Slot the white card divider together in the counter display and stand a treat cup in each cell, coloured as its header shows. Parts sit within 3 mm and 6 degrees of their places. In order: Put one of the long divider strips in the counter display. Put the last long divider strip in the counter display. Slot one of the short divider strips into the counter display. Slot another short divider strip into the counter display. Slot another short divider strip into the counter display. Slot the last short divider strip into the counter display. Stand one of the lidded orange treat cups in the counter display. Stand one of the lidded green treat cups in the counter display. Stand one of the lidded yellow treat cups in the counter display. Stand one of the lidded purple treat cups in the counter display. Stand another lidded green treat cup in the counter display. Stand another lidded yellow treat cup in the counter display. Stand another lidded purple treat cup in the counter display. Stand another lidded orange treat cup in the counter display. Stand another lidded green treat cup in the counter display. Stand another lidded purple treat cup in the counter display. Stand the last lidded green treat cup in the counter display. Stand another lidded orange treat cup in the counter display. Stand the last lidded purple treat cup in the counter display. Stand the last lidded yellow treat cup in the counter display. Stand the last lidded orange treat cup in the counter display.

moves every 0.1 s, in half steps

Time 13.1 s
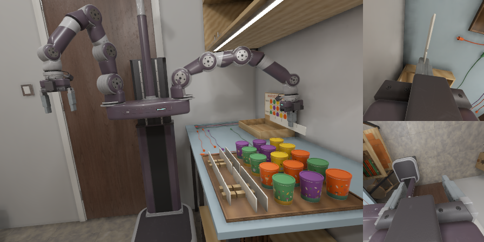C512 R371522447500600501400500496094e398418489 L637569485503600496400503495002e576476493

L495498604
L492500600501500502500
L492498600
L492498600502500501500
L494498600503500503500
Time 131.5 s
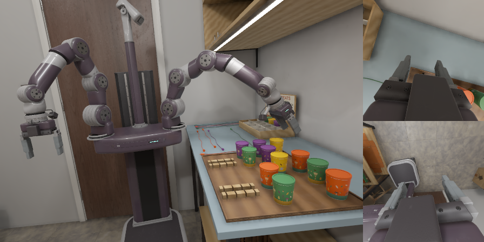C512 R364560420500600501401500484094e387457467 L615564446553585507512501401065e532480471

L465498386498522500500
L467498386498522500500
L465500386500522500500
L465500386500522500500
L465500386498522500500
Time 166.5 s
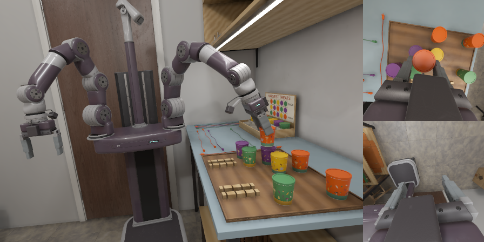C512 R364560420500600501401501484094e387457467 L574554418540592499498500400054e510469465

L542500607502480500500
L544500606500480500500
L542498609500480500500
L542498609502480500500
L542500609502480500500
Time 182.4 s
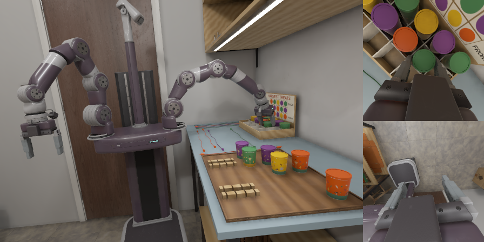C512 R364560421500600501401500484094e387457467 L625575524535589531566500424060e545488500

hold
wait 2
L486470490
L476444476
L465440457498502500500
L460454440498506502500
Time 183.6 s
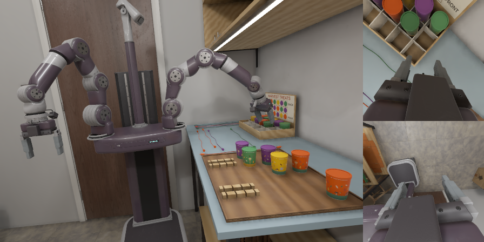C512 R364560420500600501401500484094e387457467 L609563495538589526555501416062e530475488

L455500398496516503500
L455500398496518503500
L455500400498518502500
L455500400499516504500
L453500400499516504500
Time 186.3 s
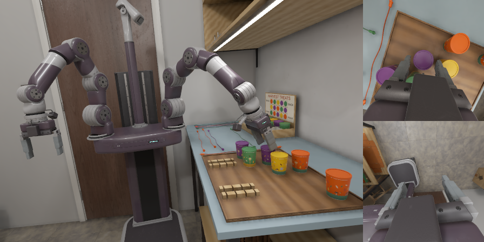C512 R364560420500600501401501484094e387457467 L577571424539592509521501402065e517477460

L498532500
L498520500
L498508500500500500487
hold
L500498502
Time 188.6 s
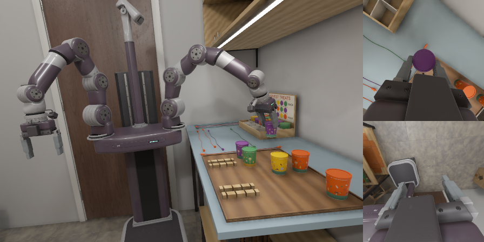C512 R364560420500600501401501484094e387457467 L598559461535592517543500410054e524472477

L553498599502482498500
L552498597502482500500
L552498597502482500500
L552498597502480498500
L552500597502480498500
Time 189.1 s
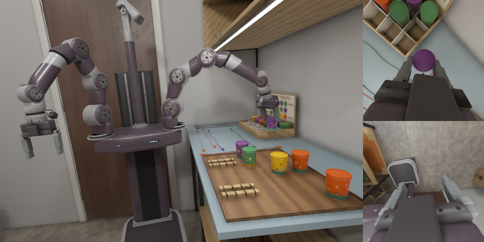C512 R364560420500600501401501484094e387457467 L613560489531592524559500420054e534477486

L549502587502486498500
L545506574502490498500
L533508551
L521506531
L511502514
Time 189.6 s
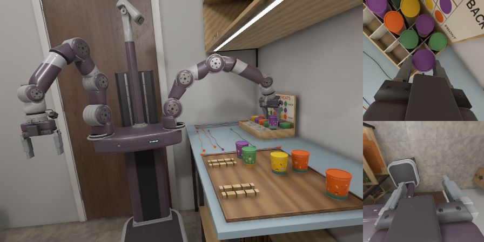C512 R365560421500600501401500484094e387457467 L623562506530592526566500425054e543483492

hold
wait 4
L498498498
hold
hold
hold
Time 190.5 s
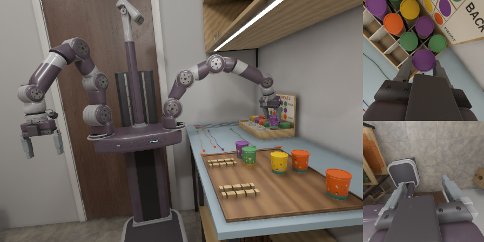C512 R364560421500600501401500484094e387457467 L624562506530591527566500424054e543483492

L498520502500498500500
L501544506
L501550506
L501542504
L500526502
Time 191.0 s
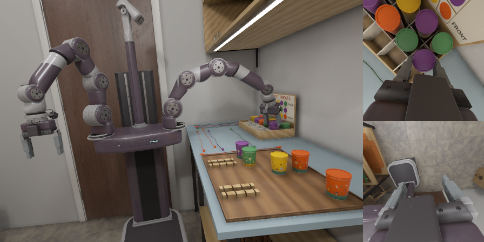C512 R365560421500600501401500484094e387457467 L625572508530592527566501425054e546488493

L500514500
L500508500
L500508500498500500505
hold
L496502501500500500500
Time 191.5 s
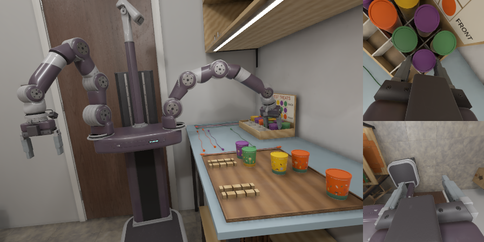C512 R364560421500600501401500484094e387457467 L625575508530592526566500425059e547490493

hold
L498496500
hold
hold
hold
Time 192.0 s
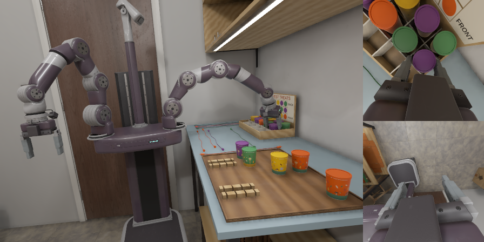C512 R364560421500600501401500484094e387457467 L625575508530592527566500425059e547490493

L486468488
L471440474
L454438455500504500500
L443456436498510502500
L436478419498514502500
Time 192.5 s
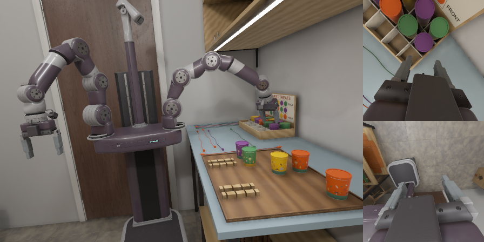C512 R364560421500600501401500484094e387457467 L615564497531592525563500422059e538480489

L431494412499516504505
L428498407499518504500
L428498407498520502500
L426500407498520502500
L426502407499518504500
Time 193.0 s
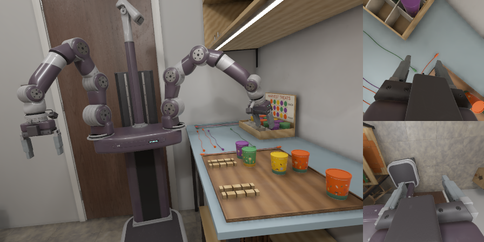C512 R364560420500600501401500484094e387457467 L597564472533592519549501413064e524473481

L426502407499518504500
L426502407499518504500
L426500407497518505500
L426500407497520505500
L428500407496520503500
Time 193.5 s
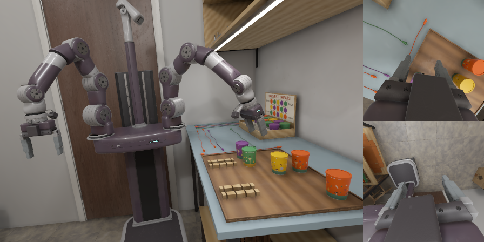C512 R364560420500600501401500484094e387457467 L578564448534593513533501406064e514470474

L426502409498518502500
L426502409499518504500
L428502410499518504500
L441508423496512503500
L454512443
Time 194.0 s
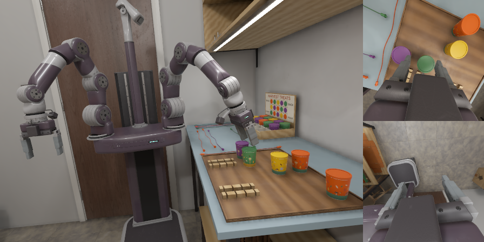C512 R364560420500600501401500484094e387457467 L561565426534594508521501402064e508470466

L475510470498502502500
L490504489
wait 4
L500498502
hold
hold
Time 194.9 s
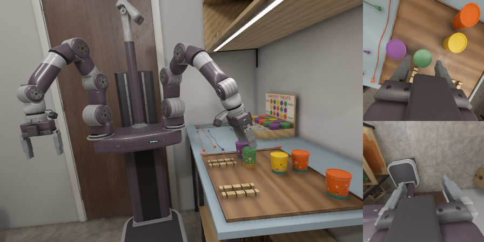C512 R364560420500600501401500484094e387457467 L559567423533594507520501402064e507471464

L501518504
L501534506
L499538504500500502500
L498530502
L500518502
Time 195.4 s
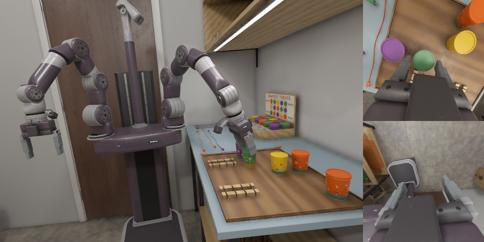C512 R364560420500600501401500484094e387457467 L559574424532594508520501402064e509474462

L500510500500500500487
L498502500
hold
hold
L500462502
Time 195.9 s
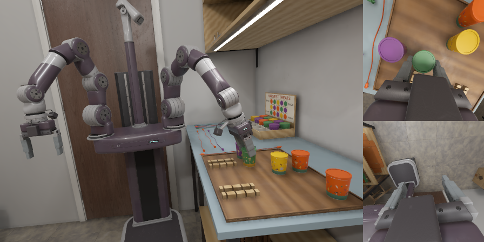C512 R364560420500600501401501484094e387457467 L559575424532594508520501402054e509475461

L500426502
L501412508
L503418516500498500500
L509438533500494500500
L517460554500492500500
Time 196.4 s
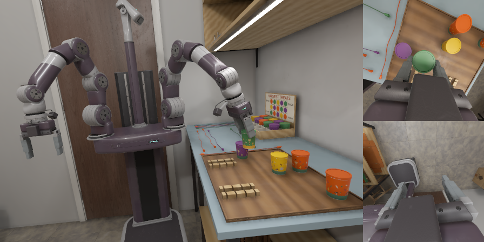C512 R364560420500600501401501484094e387457467 L559556427532594508522501402054e505467470

Re500502500 L527482579500490500500e496474537
Re500504500 L532496598500488498500e500474536
Re500504502 L534502608502486498500e502478536
L534504610502486500500
L534504610502486500500
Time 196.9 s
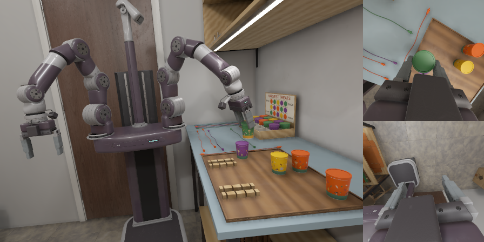C512 R364560420500600501401501484094e387458467 L568555452531594511532500405054e504461480

L534502610502486500500
L534502610502486500500
L534502610502484500500
L534502610502484498500
L534502610502486498500
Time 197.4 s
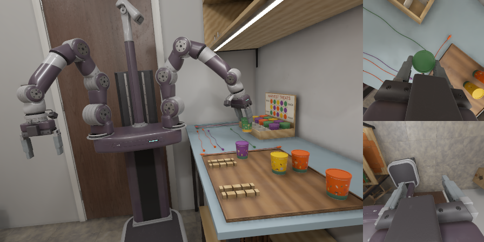C512 R364560420500600501401501484094e387458467 L577556481529594514545500410054e506461488

L534504610502486500500
L534504610502486500500
L534502610504486497500
L534502610504484497500
L532502610502484500500
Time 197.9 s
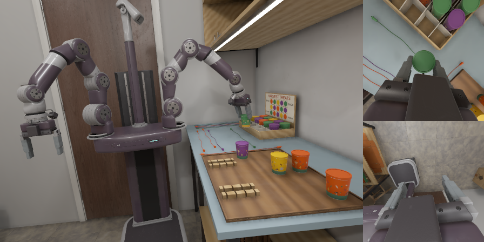C512 R364560421500600501401501484094e387458467 L585557507528594518554500416054e514463495

L532502610502486500500
L534502610502486500500
L534504608502486500500
L534504608504486497500
L532504608504486497500
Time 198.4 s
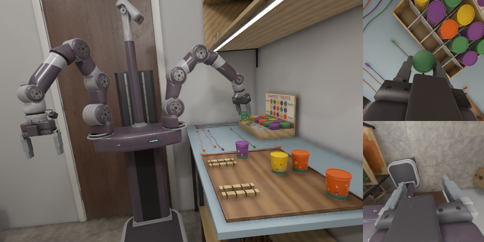C512 R364560421500600501401501484094e387458467 L595559538525594522566500425054e525468507

L532502608502486500500
L532502606502486500500
L532504598502488498500
L530508586502490498500
L525508563
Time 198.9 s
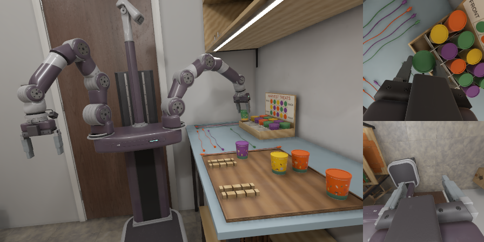C512 R364560421500600501401501484094e387458467 L603561565522595524574500433054e535479520

L518508538
L509504515
hold
hold
hold
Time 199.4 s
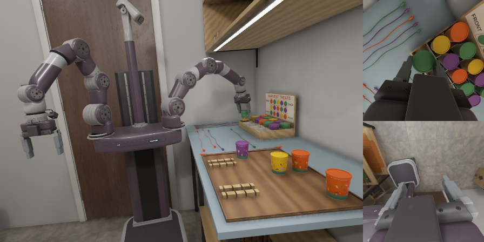C512 R364560421500600501401500484094e387458467 L606562570522594525574500433054e538482523

hold
hold
L499496496
hold
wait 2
L500522500
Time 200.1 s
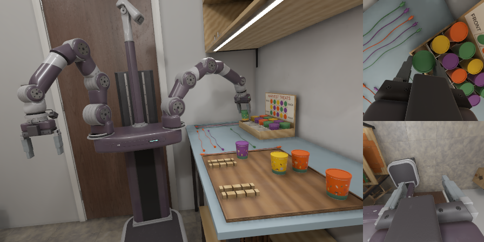C512 R364560421500600501401500484094e387458467 L606562570522594525574500433054e538482523

L502546500
L502552500
L502540502
L500526502
L500514500
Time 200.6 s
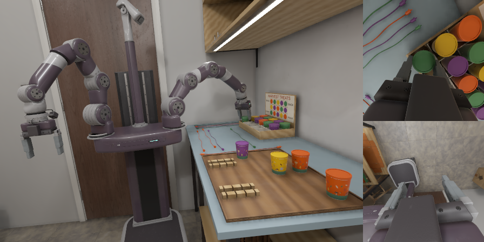C512 R364560421500600501401500484094e387458467 L607573570522594525574500433054e541487525

L498508500
L498506498500498500506
L500504498
L498504498500500500500
hold
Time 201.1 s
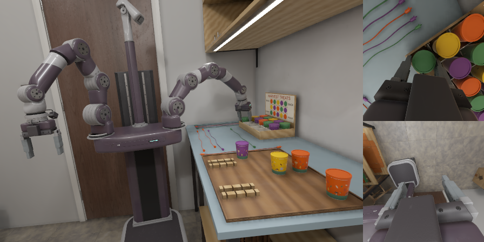C512 R364560421500600501401500484094e387458467 L607576570522594525575500434060e542489525

L498496498
hold
hold
hold
L488466486
L477438471
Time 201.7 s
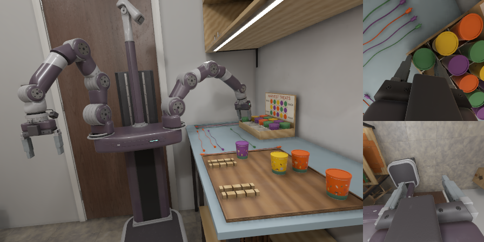C512 R365560421500600501401500484094e387458467 L606571569522594525575500434060e540487524

L472426454500504500500
L476436439500506500500
L484460415500512500500
L491484394500518500500
L495494383500522500500
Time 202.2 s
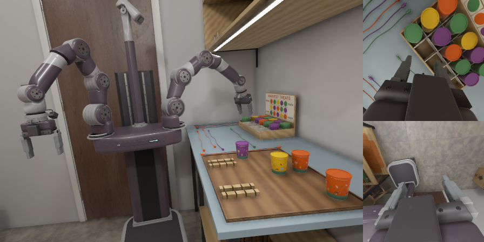C512 R364560421500600501401500484094e387458467 L601561548526594524567500426060e531473513

L494498379500522500500
L495498381500522498500
L495498381498522498500
L495498381498522500500
L497498381498522500500
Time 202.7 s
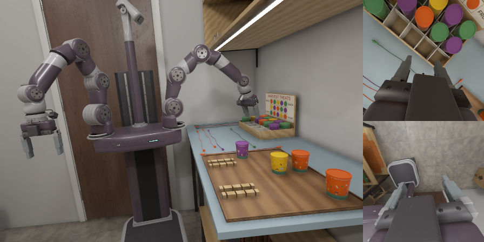C512 R364560421500600501401500484094e387458467 L600560520530593519553500415060e526468500

L497498381498522498500
L495498381500524498500
L493498382500524500500
L494496379498522498500
L494498379498522498500
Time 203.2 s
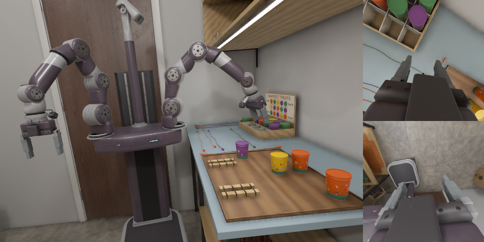C512 R364560420500600501401500484094e387458467 L600560486535593512533500406060e523467489

L495498381500522500500
L493500382500522500500
L495498381498524498500
L495498381498524498500
L493498382498522498500
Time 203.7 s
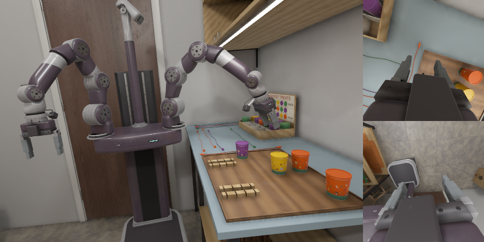C512 R364560420500600501401500484094e387458467 L599560458538592506515500401060e524469477

L493500382498522498500
L493504384500522498505
L493508384500522498500
L495512381498524498500
L493518384498522498500
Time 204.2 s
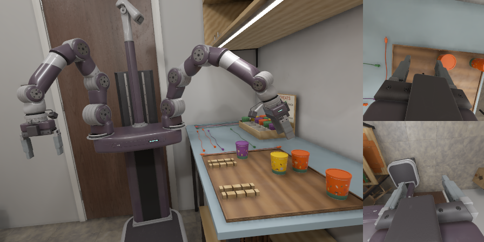C512 R364560420500600501401500484094e387458467 L597562424539592498494500400065e526475464

L494520390500520498500
L493520408500514498500
L495518430
L496510462
L498502488498502500500
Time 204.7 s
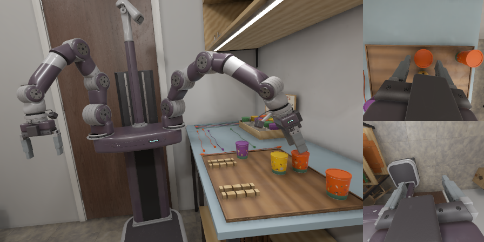C512 R364560420500600501401500484094e387458467 L596567406540592495486501401065e529484452

hold
hold
hold
hold
L498498502
L499498504
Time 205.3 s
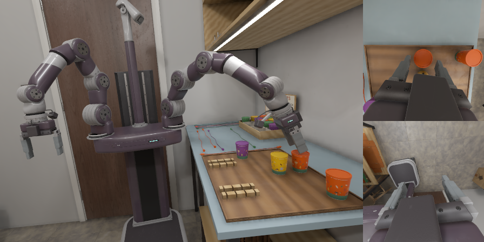C512 R364560420500600501401500484094e387458467 L596567406539592494485500401065e529484452

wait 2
L498496502
hold
L500506502
L502524500
L502532500
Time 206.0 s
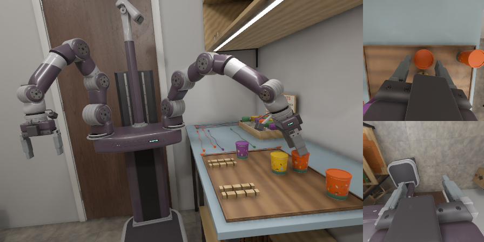C512 R364560420500600501401500484094e387458467 L597569406539592494485500401065e530485452

L500530500
L498522502
L498514502
L498504502500500498487
hold
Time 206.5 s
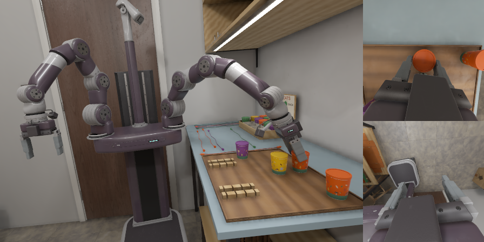C512 R364560420500600501401500484094e387458467 L597575406540592494485500401054e531488450

L498494500
hold
hold
L498498502
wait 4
L498460502
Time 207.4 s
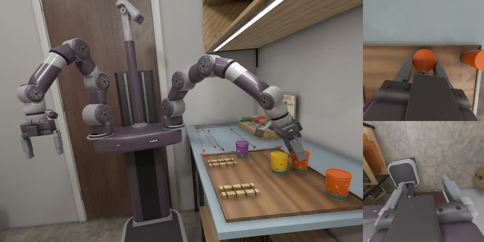C512 R364560420500600501401500484094e387458467 L597574406540592495485501401054e531488450

L499426504
L498422514498498500500
L501440532500494500500
L503462556500490500500
L503482581500486500500
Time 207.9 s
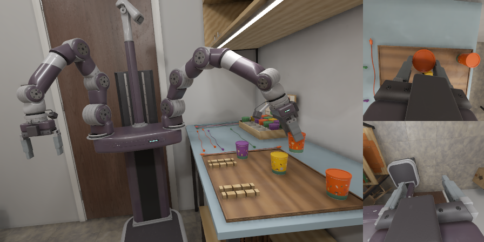C512 R364560420500600501401500484094e387458467 L597559414540591496490500400054e527479457

L504494601500482500500
L506498610500480500500
L507498616500480500500
L505498617502480502500
L505498617502480502500
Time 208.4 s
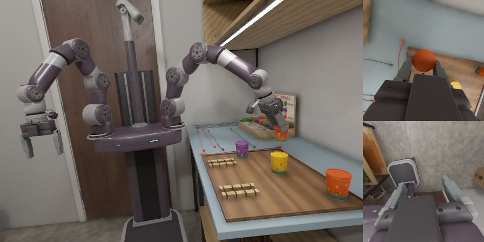C512 R364560420500600501401500484094e387458467 L599559444540592503508500400054e525471470

L505498615500480500500
L505500615500478500500
L505498617502478500500
L505498617502480500500
L505500617502480500500
